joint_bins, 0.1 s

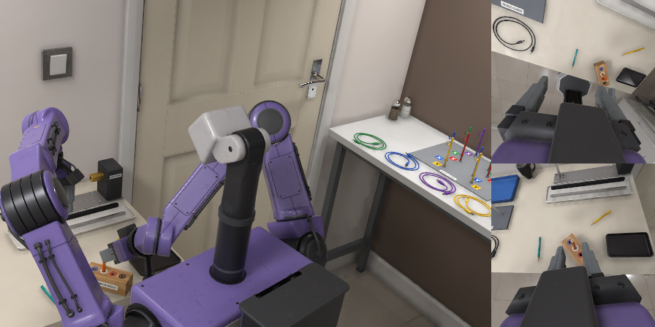R joints 147 11 54 134 -89 -69 144, 435 -28 117, 74 0 -67, 0 -100 0, 34. L joints 152 13 38 86 2 -95 65, 502 106 241, 0 0 -100, 0 -100 0, 94. Torso joints 630. Camera -627 780 1135, 57 -66 -49, -70 -70 13

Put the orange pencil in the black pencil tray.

125 126 126 126 124 129 130 73 128 128 128 128 128 128 128 255 128
